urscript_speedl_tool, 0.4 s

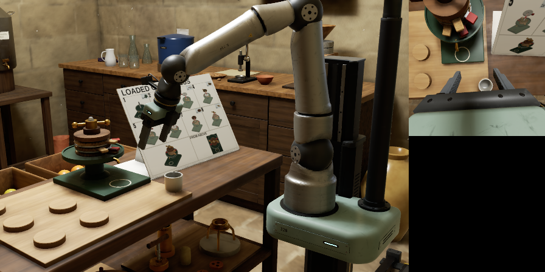R -146 392 1318, -32 92 24, 59 0 80, 76. Base. Camera 548, 0 28 96, 100 1 0

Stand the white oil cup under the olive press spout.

speedl(in_tool([-0.181, 0.048, 0.037, -0.04, 0.41, 0.07]), a=5)
rq_move(79)
set_base([0.000, 0.000, 0.000])
